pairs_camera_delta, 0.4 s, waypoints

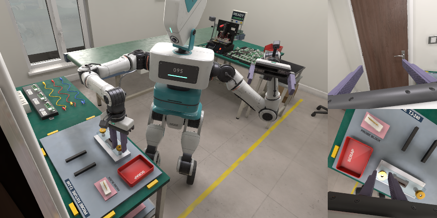R -193 166 854, -6 81 58, -89 -31 34, 37. L 381 -85 703, -42 56 -72, -91 -30 29, 128. Base. Camera 716, 7 -81 -58

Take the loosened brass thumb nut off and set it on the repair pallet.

R: position x=+0 y=+0 z=+0 rotation rx=-0.7 ry=+8.0 rz=+5.6 grip=-17 | L: position x=+0 y=+0 z=+0
